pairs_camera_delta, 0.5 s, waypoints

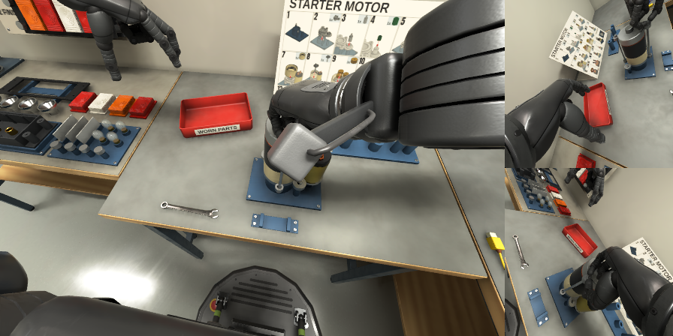R 53 -35 317, -3 45 89, -47 -79 39, 2, tips 15 33 107, 19 56 107, 7 44 64, -9 42 56, -22 41 51. L -198 -190 370, 3 54 84, -91 37 -20, 94, tips 15 8 124, 24 -101 125, 6 -102 125, -10 -41 66, -21 -39 59. Base. Camera 1266, -2 -54 -84

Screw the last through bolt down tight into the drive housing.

R: position x=-2 y=+0 z=+0 rotation rx=-1.5 ry=-29.7 rz=-46.0 grip=+7 thumb thumb_x=+1 thumb_y=-5 thumb_z=+0 index index_x=-1 index_y=+4 index_z=+0 middle middle_x=+0 middle_y=+0 middle_z=+0 ring ring_x=+0 ring_y=+0 ring_z=+0 little little_x=+1 little_y=+0 little_z=+0 | L: position x=+0 y=+0 z=+1 rotation rx=+0.1 ry=-0.7 rz=-0.4 thumb thumb_x=+0 thumb_y=+0 thumb_z=+0 index index_x=+0 index_y=+1 index_z=+0 middle middle_x=+0 middle_y=+0 middle_z=+0 ring ring_x=+0 ring_y=+0 ring_z=+0 little little_x=+0 little_y=+0 little_z=+0 | base forward=+0 left=+0 turn_left=+0.0
